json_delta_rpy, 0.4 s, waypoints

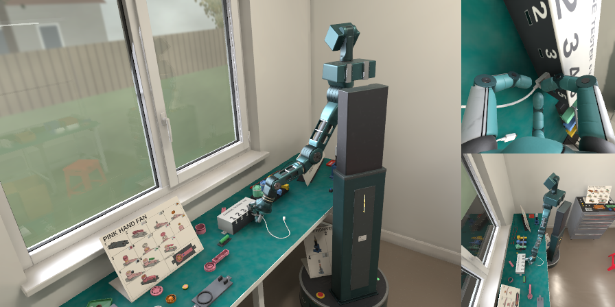R 56 508 805, 57 25 -78, 80 -37 47, 21, tips 0 -21 137, 12 7 133, -19 11 137. Base. Camera -1453 924 1803, 91 -19 -37, -24 -97 -10

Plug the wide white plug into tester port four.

{"arm": {"position": {"x": 2.2, "y": 1.7, "z": 6.6}, "rotation": {"roll": 0.1, "pitch": 0.2, "yaw": -0.1}, "grip": 0.21, "thumb": {"thumb_x": 0.0, "thumb_y": 0.4, "thumb_z": 0.1}, "index": {"index_x": 14.5, "index_y": 8.6, "index_z": 6.5}, "middle": {"middle_x": 1.0, "middle_y": -1.0, "middle_z": 0.0}}, "base": {"forward": 0.1, "left": 0.0, "turn_left": 0.0}}
